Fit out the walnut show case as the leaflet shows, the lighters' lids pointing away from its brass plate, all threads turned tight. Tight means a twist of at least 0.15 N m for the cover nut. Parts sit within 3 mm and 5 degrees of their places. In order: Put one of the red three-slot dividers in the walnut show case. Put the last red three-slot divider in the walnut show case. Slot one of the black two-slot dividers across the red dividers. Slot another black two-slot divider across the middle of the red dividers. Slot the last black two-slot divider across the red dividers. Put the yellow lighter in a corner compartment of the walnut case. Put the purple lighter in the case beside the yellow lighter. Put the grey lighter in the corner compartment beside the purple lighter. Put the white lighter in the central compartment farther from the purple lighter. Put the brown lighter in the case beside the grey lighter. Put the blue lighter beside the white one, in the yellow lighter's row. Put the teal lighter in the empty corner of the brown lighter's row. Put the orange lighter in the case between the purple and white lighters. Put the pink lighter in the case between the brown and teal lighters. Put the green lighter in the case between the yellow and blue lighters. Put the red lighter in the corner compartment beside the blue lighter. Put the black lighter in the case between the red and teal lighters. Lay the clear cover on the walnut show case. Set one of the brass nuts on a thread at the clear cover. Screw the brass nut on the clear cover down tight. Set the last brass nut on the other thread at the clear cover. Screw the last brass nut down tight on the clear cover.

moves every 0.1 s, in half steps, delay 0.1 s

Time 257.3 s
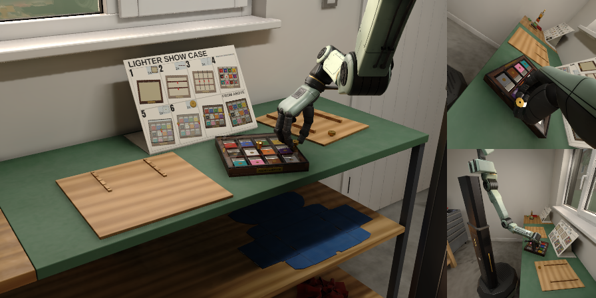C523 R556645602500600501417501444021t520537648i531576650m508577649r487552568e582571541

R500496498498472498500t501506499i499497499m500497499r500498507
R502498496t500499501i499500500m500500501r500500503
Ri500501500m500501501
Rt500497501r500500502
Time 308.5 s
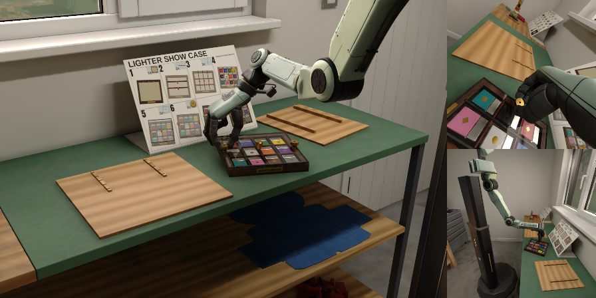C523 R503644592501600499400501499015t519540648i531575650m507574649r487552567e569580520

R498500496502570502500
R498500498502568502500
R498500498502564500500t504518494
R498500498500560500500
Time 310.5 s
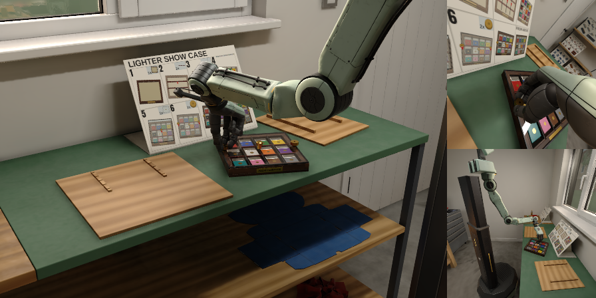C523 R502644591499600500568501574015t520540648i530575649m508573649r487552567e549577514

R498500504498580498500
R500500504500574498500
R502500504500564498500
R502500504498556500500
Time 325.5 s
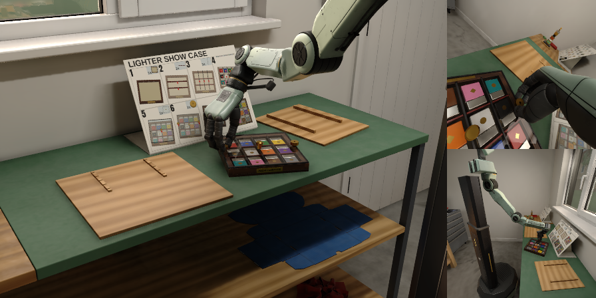C523 R503644593501600499421500439015t518540648i531574650m508574649r487548574e560569538

R500498496502578500500t503514496i498493498m499493498r500501497
R500498496502582502500t503511497i498495498m499495498r500501497
R500500496502580502500t503510497r500501497
R500500498500576500500t503509498i499496499m500496499r500501497
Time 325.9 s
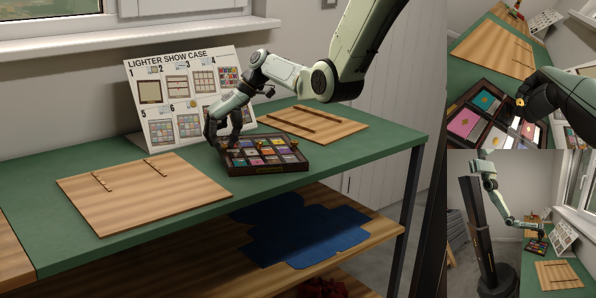C523 R503644592501600500400501500016t519539648i530574649m507574649r487549570e569580520

R500500498500570500500
R500500498502566500500t502511497i500495499m500496498r500501498
R500500498502562500500r500502499
R498500498502560500500t502509497m500497498
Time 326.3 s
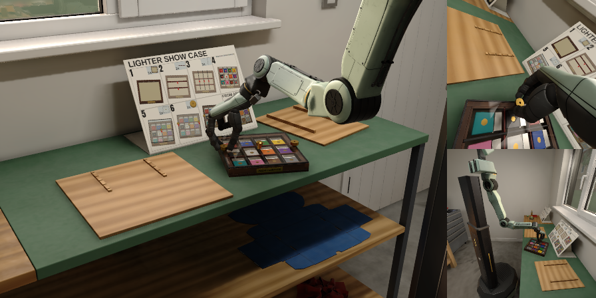C523 R503644592501600499410501544016t519539648i531574650m507574649r487551568e573584507

R498500498502558500500t502508498i499496499
R498500498502554500500
R498500498502552500500t503511497i499495498m500496498
R498500498502552500500t503513496i499494498m500495498
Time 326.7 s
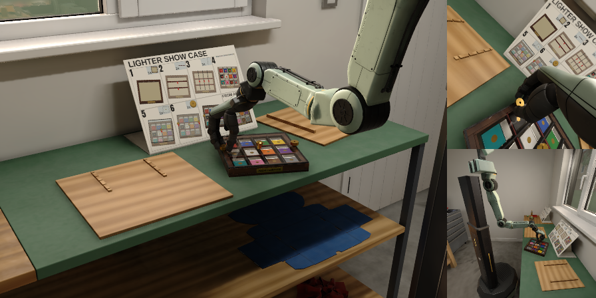C523 R503644592500600499436501577016t519539648i531574650m507574649r487552567e574585501

R498500500502552500500
R498500500502552500500t503515496i498493498m500494498
R498498500502554500500t503516495i498492498m500493498
R498498500500558498500t503517495
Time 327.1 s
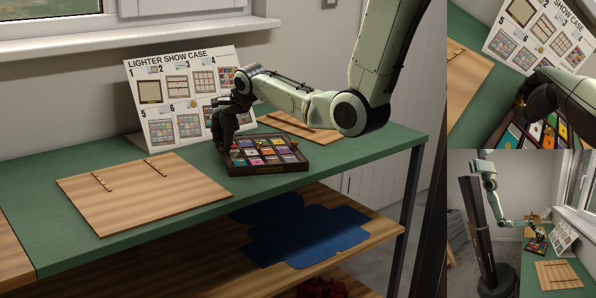C523 R503645592500600500470500596016t519539648i531574650m508574649r487552567e572585499

R498500500500560498500t503516495i499491497
R496500500502562498500t503514496m500494498
R498498502500568498500t503513497i499493498
R498498502500574500500t503512497m500495498
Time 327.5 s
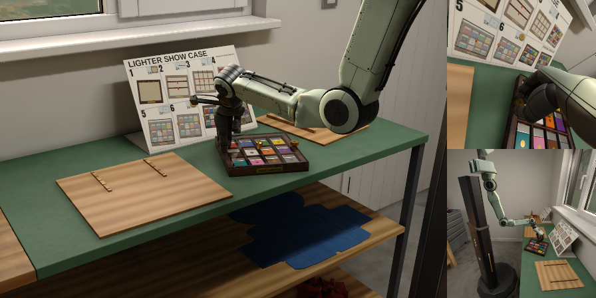C523 R502645592500600500516500599015t519539648i531574649m508573649r487552567e564583504

R496500502500578498500
R496498502500580498500t502510497i499495499m500497499
R498498502500582498500t502509498
R498498502500582498500t502508498i499496499m500498499
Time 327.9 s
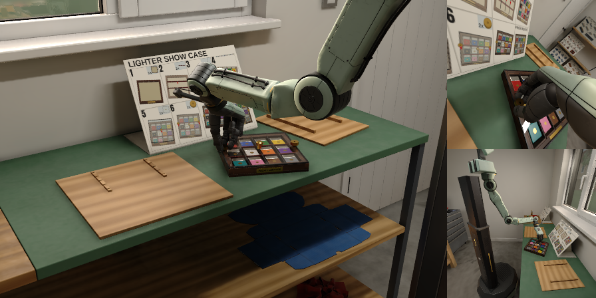C523 R502644592499600500569500573016t519539649i531574650m508573649r487552567e549576514

R498498502500576498500t502507498
R498498502498572498500t502506499i499497499m501499500
R500498502498562498500t502505499r500499501
R500500502500552500500t502506499i499496499
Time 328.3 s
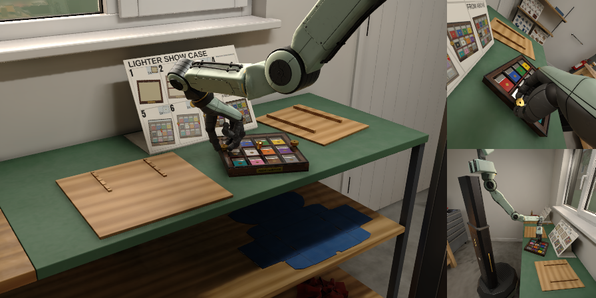C523 R502644592500600500597500525017t519538649i531574650m508574650r487552567e535564527

R500500502500546500500m500497499
R500500502498540500500i499497499r500500501
R500500502498524500500t502505499m500498499
Rt502504499i500498499r500499502
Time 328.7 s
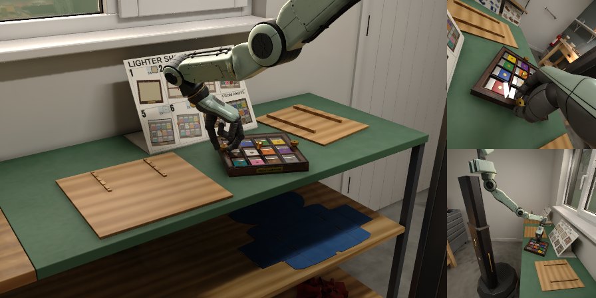C523 R502645592500600500600500494017t519538649i530574650m508574650r487551569e529554536

Rr500499502
Rr500499502
Rt501504499
R500500502500496500500t500501500i500499500m500499500r500500499
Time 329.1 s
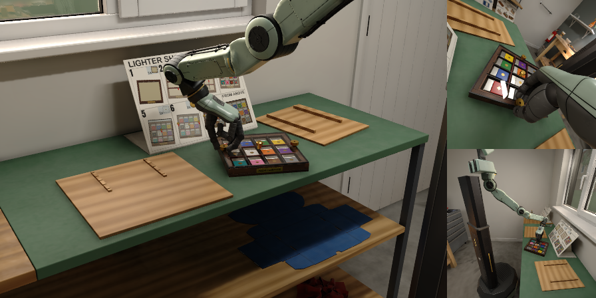C523 R502645592500600500600500492018t520538649i531574650m509574650r487550571e529554536

R500500502500490500500t500499500i500501500m500501500
R500500500500474500500
R500500500500458500500t500499500i500502500m500501500
R500498498500448500500t500499500m500501500
